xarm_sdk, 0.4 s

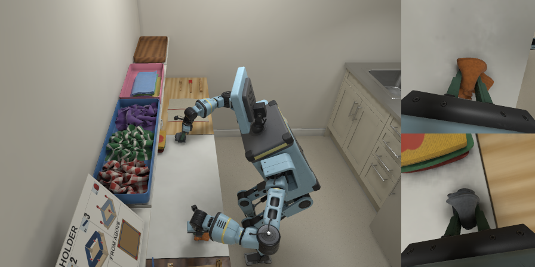R 555 -401 26, 31 1 -95, -1 -100 -1, 28. L 467 375 26, -1 -31 -95, -100 0 1, 29. Base. Camera 516 1232 1348, -5 -78 -62, -100 4 2
right.set_servo_cartesian([554.8, -400.8, 25.7, -179.2, -17.9, -0.9])
right.set_gripper_position(219)
left.set_servo_cartesian([467.4, 374.7, 25.8, 179.7, -18.0, -90.1])
left.set_gripper_position(223)
base.move(0.0, 0.0, 0.0)

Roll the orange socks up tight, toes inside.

right.set_servo_cartesian([554.7, -400.7, 24.8, -179.3, -17.8, -1.0])
right.set_gripper_position(195)
left.set_servo_cartesian([467.2, 375.3, 25.1, 179.6, -18.0, -90.1])
left.set_gripper_position(200)
base.move(0.1, 0.0, 0.0)
